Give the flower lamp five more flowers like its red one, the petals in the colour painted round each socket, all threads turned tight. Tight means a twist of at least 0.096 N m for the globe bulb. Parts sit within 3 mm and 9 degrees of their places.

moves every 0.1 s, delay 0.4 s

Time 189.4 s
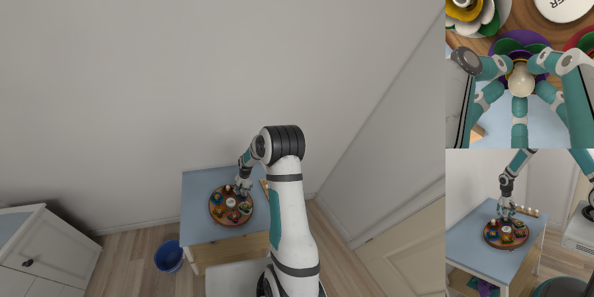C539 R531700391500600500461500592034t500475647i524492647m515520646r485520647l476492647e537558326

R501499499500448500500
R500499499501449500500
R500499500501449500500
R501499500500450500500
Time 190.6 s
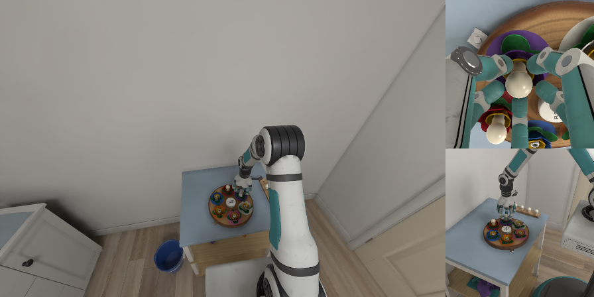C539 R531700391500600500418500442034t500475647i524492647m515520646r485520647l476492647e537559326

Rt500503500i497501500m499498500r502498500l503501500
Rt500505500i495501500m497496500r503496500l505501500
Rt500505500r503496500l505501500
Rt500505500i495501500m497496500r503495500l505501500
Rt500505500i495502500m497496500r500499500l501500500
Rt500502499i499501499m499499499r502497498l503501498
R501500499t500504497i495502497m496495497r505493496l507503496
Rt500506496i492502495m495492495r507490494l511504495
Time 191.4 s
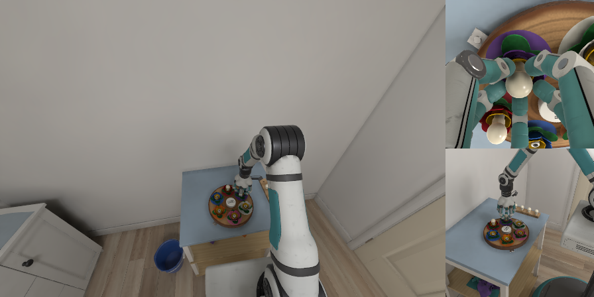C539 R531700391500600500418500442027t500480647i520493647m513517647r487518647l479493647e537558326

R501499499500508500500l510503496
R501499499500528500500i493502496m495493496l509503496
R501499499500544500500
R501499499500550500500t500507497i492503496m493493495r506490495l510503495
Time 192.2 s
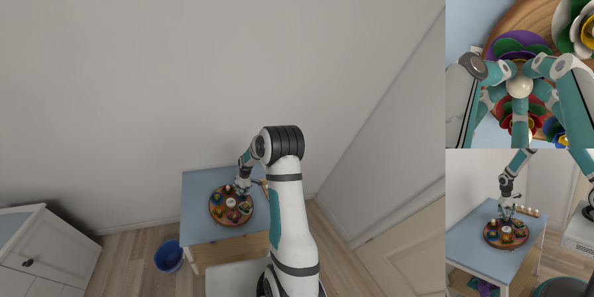C539 R531700391500600500400500496024t500481646i518494646m512516646r488517647l481494647e537559327

R501499499500551500500l512503494
R501499499500551500500
R501499499500551500500
R502499499500551500500
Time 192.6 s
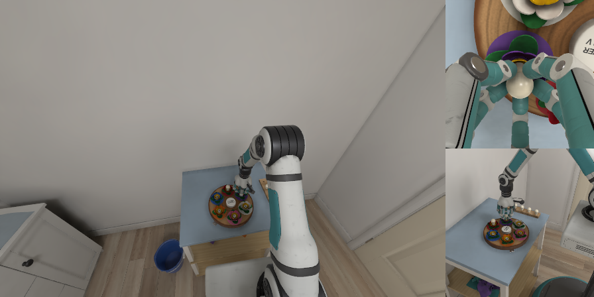C539 R531700391500600500427500568023t500482646i518494646m512516646r488517647l481494646e537559327

R502499499500551500500
R502499499500551501500
R502499499500551501500i489504494m490491494
R502499499500551500500
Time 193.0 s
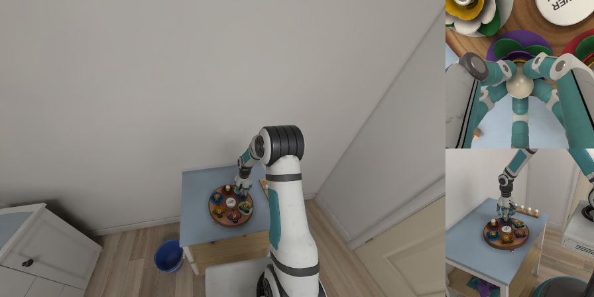C539 R531700391500600500496500600023t500482646i518494646m512516646r489517647l481494646e537559326

R502499499500551500500
R502499499500551500500
R502499499500551500500
R502499498500551500500
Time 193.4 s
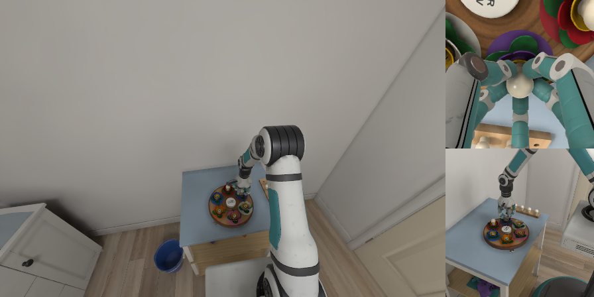C539 R531700391500600500568500574023t500481646i518494646m512515646r489517646l482494646e537559327

R502499498500551500500
R502499499500551500500i490505494m490492494r505488494
R501499499500548500500
R501498499500541500500
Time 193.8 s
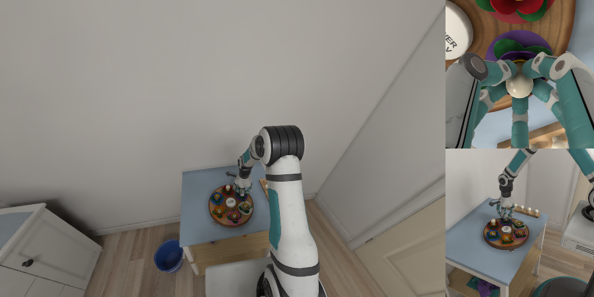C539 R531700392500600500600500504023t500481646i518493646m512515646r489517646l481494646e537559326

R502498499500535500500i492509495m487495494r502487495l513498495
R501498498500532501500i493512495r499485494l514495494
R501498498500532501500i495514495m485498494r497484494l515492494
R501498499500533500500
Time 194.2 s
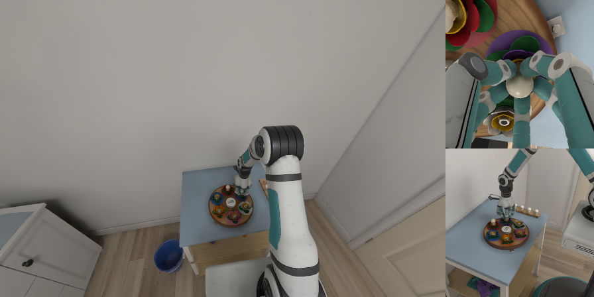C539 R531700392500600500579500439023t500481646i516490645m514513646r492518646l480498646e537559327

R501497499500528500500
R501496499500515500500t500510495i492508495m490495495r501489495l513498494
Ri491504495m493494495l511502494
hold
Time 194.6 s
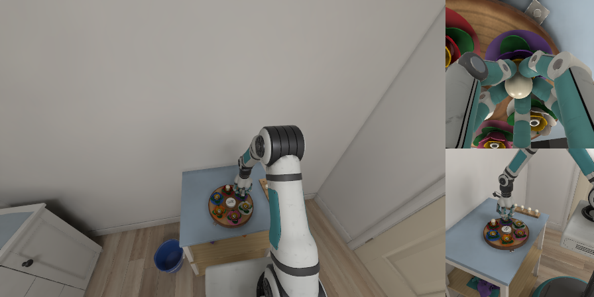C539 R531701391500600500541500409021t500481647i518495646m510515646r489515646l482493647e537559327

Ri490503495m494493495r504491495l511503494
R501499499500500500500
hold
Ri490502495m495493495
hold
Rt500507497i493501497m496495497r503494497l508502496
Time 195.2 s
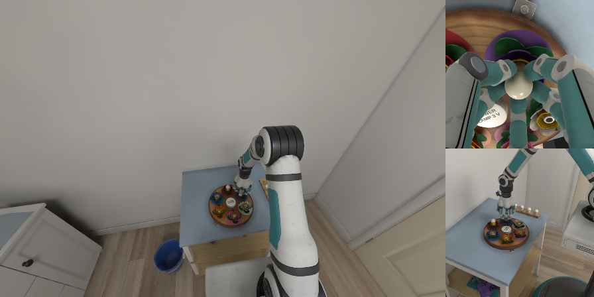C539 R531701391500600500529500404021t500481647i518496645m509515645r488514646l482492646e537559327

Rt500502499i498501499m499499499r501498499l502501499
Rt500499500i501500500m500501500r499500500l499500500
Rr499500500
Rt500499500i501500500m500501500r499501500
Rl499500500
Rt500497500i503499500m502503500r498503500l497499500
Rt500494499i505498500m504504500r497505500l494499499
Ri505497500r498505500
Rt500497500m503502501l497500500
R501497499m502501501
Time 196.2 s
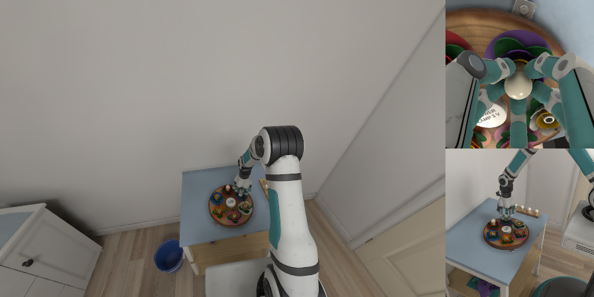C539 R531701391500600500529500404026t500478647i520495646m510517645r486516646l480492647e537559327

R500490499500501500500i501499501m502501501
R501482499500500500500
R503476498500496500500l500501500
R507477496500490500500
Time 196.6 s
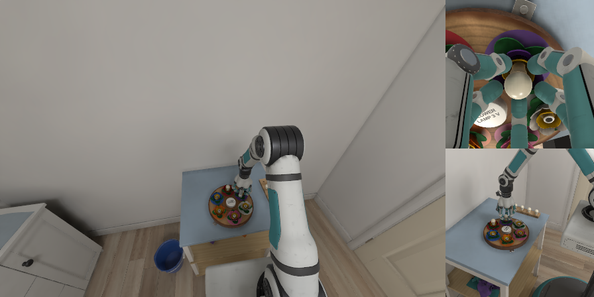C539 R531701391500600500529500404036t500473647i525492646m514521646r484521646l475491646e537559327

R514485493500477500500
R521493490500466500500
R526498487500460500500
R527499487500456500500
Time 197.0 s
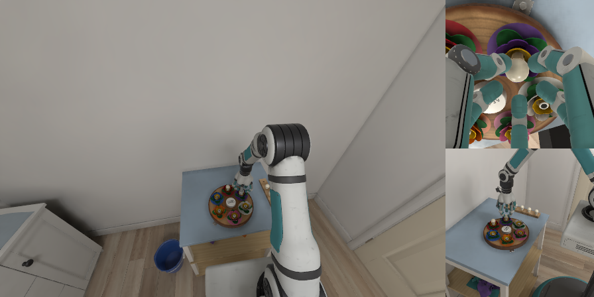C539 R533692391500600500536500407037t500473647i525492647m515521647r484521646l475492646e538554322

R527499486500455500500
R527499486500456500500
R527499486500456500500
R527500486500455500500
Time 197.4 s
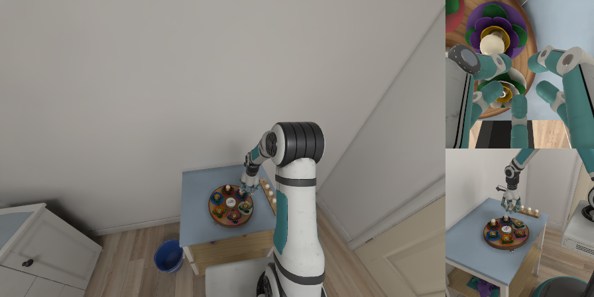C539 R543690386500600500582500443037t500473647i525492647m515521647r484521646l475492646e542551318

R527499487500455500500
R526499486500456499500
R526499486500456499500
R526500486500455500500
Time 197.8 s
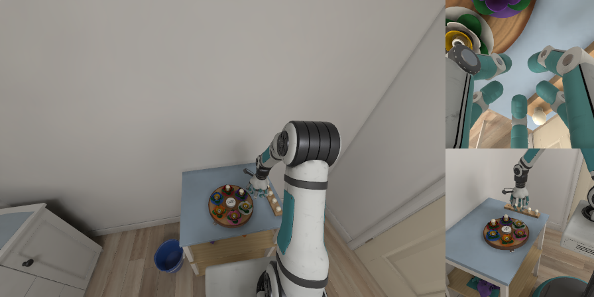C539 R554690380499600500600500507037t500473647i525492647m515521647r484521646l475492646e548549315

R527500487500455500500
R527499486500456500500
R526499486500456499500
R526502486500455499500
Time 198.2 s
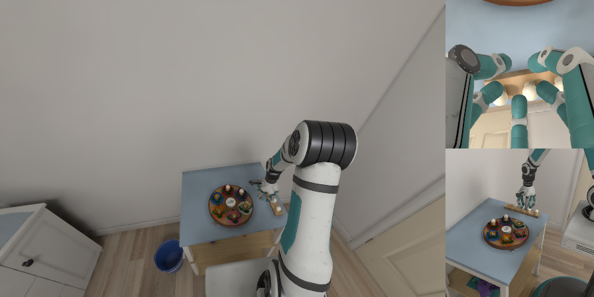C539 R566690374500600500573500568037t500473647i525492647m515521647r484521646l475492646e553548312

R525505486500457500500
R520509489500467500500
R513512493500478499500
R506508496500489499500
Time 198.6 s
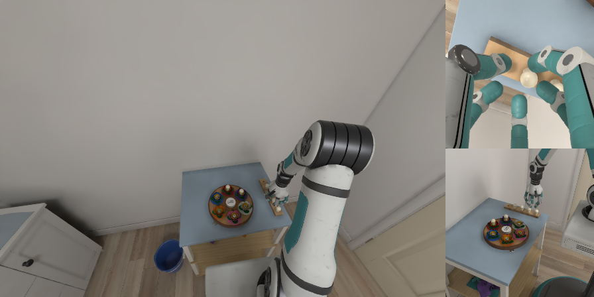C539 R578691368500600500513500599037t500473647i525492647m515521647r484521646l475492646e558547310

R501502499
hold
R500499499500500500500
hold
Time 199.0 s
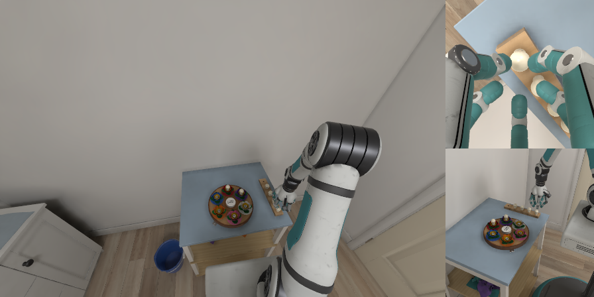C539 R584695365500600500477500597037t500473647i525492647m515521647r484521646l475492646e561549311

hold
R500506499r500501500l499500500
R499513500
R499516500
R500517500
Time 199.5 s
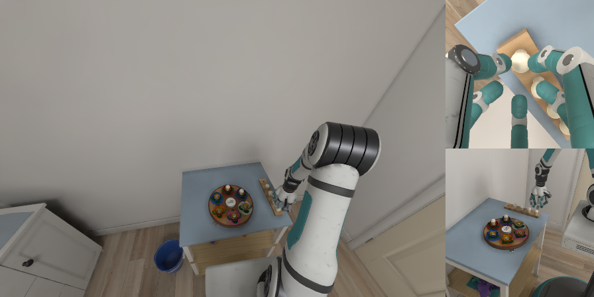C539 R584695365500600500477500597037t500473647i525492647m515521647r484521646l475492646e561549311

R500515500
R500512499
R500508499
R500505499
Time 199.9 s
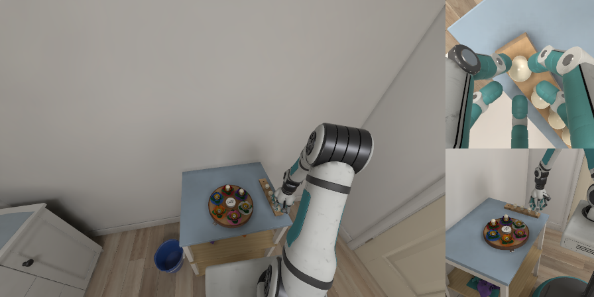C539 R583702365500600500477500597037t500473647i525492647m515521647r484522646l474492646e563553316

hold
hold
hold
Rt500504500i496501500m498497500r502498500l503501500
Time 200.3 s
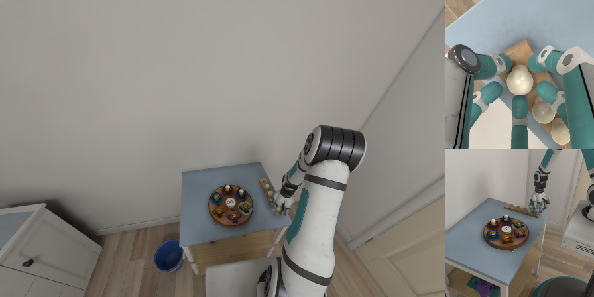C539 R583706365500600500477500597037t500473647i525492647m515521647r484522646l474492646e564555319

Rt500507500i493502500m496494500r504495500l506502500
Rt500505500i495502500m497496500r505492500l509503500
Rt500505500i494502500m497496500r503496500l505501500
Rt500505500i495502500m497496500r503496500l505501500
Rt500503499i496501498m497497498r502497498l503501498
Rt500504497i493502496m496494496r504494496l507502496
